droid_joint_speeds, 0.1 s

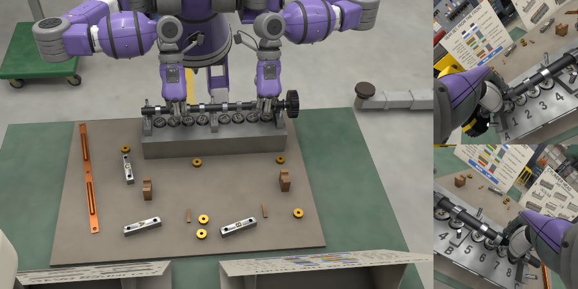R joints 124 40 -86 136 69 -95 94, 404 -67 140, -10 0 -100, 100 0 -10, 15, tips 15 33 124, 23 63 125, 7 63 125, -10 43 56. L joints 126 62 -89 140 70 -86 78, 407 161 138, -10 0 -99, -99 1 10, 13, tips 16 -33 124, 24 -61 126, 7 -61 125, -10 -43 56. Torso joints 430. Base. Camera 1278 -53 1001, -65 7 -76, 9 100 1

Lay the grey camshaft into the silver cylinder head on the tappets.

[0.06, 0.00, -0.11, 0.04, -0.05, 0.06, 0.07, 1.00, 0.001, 0.009, -0.009, 0.000, 0.000, 0.000, 0.000, 0.000, 0.000, 0.000, 0.000, 0.000, -0.02, 0.01, -0.01, 0.03, -0.06, 0.01, 0.02, 1.00, 0.000, 0.000, 0.000, 0.000, 0.000, 0.000, 0.000, 0.000, 0.000, 0.000, 0.000, 0.000, -0.018, 0.000, 0.000, 0.00]
